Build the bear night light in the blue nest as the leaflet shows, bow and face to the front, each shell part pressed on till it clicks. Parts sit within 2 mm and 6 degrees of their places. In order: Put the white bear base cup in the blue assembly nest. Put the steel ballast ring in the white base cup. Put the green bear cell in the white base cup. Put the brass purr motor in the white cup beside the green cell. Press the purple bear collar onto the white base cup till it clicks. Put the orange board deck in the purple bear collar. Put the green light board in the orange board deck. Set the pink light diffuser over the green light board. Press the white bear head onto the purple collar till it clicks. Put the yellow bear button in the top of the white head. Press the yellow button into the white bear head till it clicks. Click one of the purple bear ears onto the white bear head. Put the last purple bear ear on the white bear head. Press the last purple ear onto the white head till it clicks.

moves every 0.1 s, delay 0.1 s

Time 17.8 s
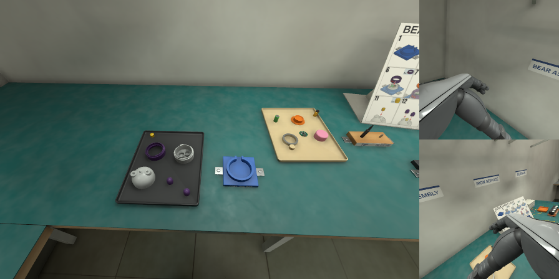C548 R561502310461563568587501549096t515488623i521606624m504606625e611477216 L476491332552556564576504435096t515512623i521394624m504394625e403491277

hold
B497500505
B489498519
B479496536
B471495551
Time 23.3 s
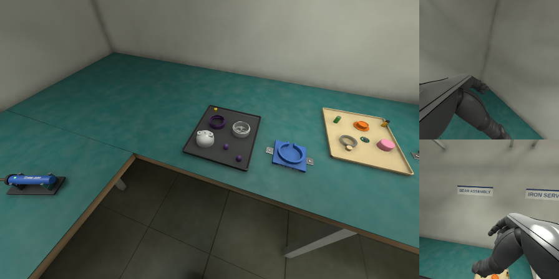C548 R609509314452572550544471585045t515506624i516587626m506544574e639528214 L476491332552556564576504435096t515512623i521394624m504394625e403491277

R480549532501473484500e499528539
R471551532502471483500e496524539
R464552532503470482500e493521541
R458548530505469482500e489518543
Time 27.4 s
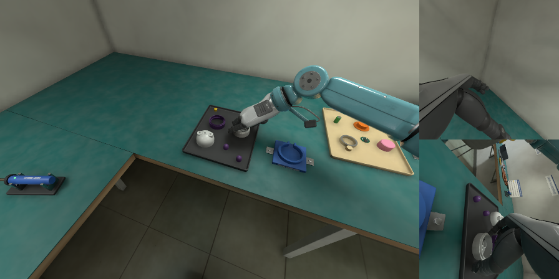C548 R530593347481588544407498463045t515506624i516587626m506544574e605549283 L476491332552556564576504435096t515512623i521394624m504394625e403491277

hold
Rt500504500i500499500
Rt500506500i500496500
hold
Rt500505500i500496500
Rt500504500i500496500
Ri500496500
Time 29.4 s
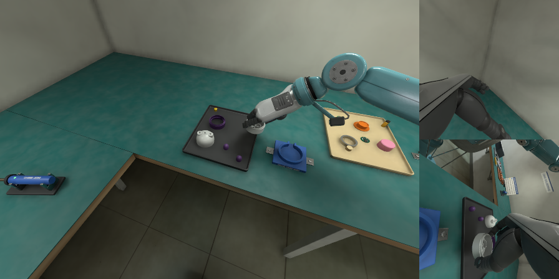C548 R540582340486588546404499473032t515514624i515580625m506544567e616542274 L476491332552556564576504435096t515512623i521394624m504394625e403491277

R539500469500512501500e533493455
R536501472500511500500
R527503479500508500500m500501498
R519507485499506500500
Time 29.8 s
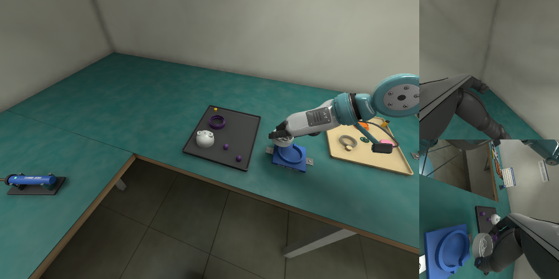C548 R557582328494587548400498491032t515514624i515580625m506544564e630540256 L476491332552556564576504435096t515512623i521394624m504394625e403491277

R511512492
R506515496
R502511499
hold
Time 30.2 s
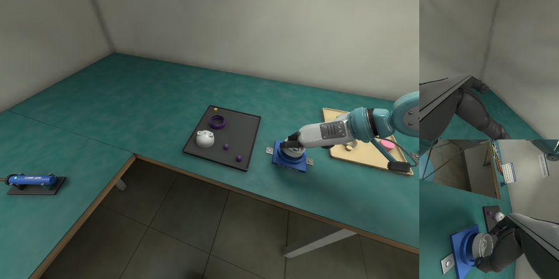C548 R563587323496588548400498496033t515514624i515580625m506545562e633541249 L476491332552556564576504435096t515512623i521394624m504394625e403491277

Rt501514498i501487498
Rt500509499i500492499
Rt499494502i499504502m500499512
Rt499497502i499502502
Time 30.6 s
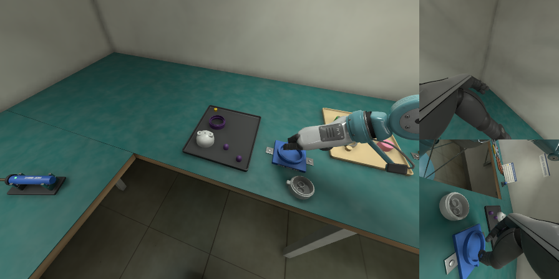C548 R563588323496588548400498496010t516530622i516565623m506545562e633542249 L476491332552556564576504435096t515512623i521394624m504394625e403491277

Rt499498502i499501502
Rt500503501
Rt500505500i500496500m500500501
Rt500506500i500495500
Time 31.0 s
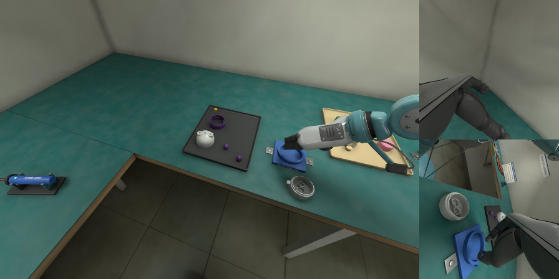C548 R563588323496588548400498496013t515527624i515566626m506544574e633542249 L476491332552556564576504435096t515512623i521394624m504394625e403491277

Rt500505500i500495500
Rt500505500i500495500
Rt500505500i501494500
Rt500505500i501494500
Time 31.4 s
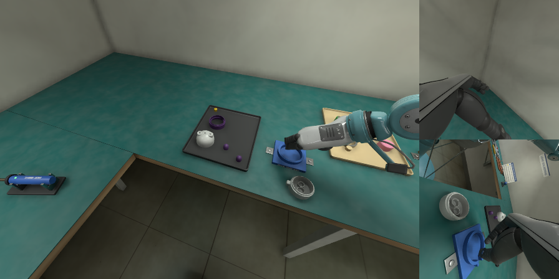C548 R563588323496588548400498496004t516533625i515561626m506544574e633542249 L476491332552556564576504435096t515512623i521394624m504394625e403491277

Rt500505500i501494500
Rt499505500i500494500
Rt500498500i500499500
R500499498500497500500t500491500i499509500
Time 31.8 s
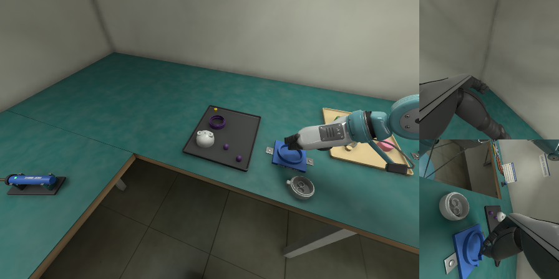C548 R563588323496588548400498496000t515539625i516554626m506544574e633542249 L476491332552556564576504435096t515512623i521394624m504394625e403491277

R501498495500494500500t500485500i499516500
R501498491499489500500t500482500i499522500
R501499488499485500500t500481500i500521499
R500498486500482500500t500481500i500519499
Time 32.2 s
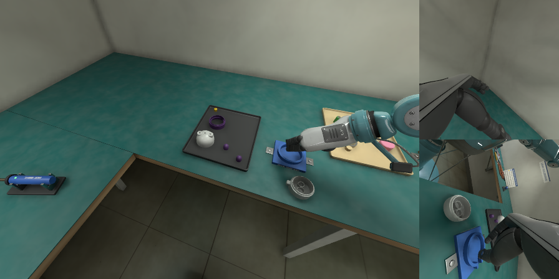C548 R563587321492588547401498487014t515527625i515567626m506544574e634542249 L476491332552556564576504435096t515512623i521394624m504394625e403491277

R501498486500481500500t500485500i500514499
R501499486499481499500
R501499486499481499500
R500499486499481500500
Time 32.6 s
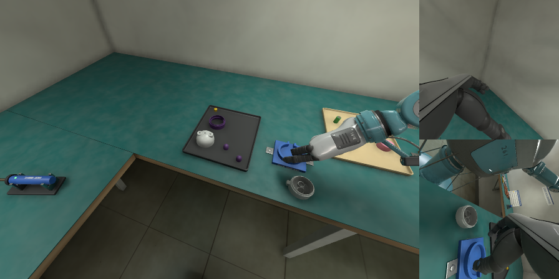C548 R563587315480588543408498461042t515508625i515587625m506544574e633543249 L476491332552556564576504435096t515512623i521394624m504394625e403491277

R500499486499481500500
R500499486499481499500
R501498486499482499500e496497509
R500498487499482499500
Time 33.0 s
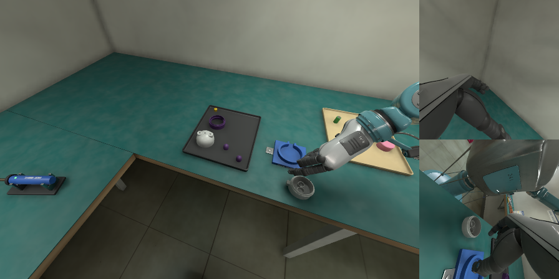C548 R563586308469589535423498437045t515506625i515588625m506544574e632544251 L476491332552556564576504435096t515512623i521394624m504394625e403491277

R500499487500481499500
R500500487500481499500
R500500489499482499500
R500500492499484499500
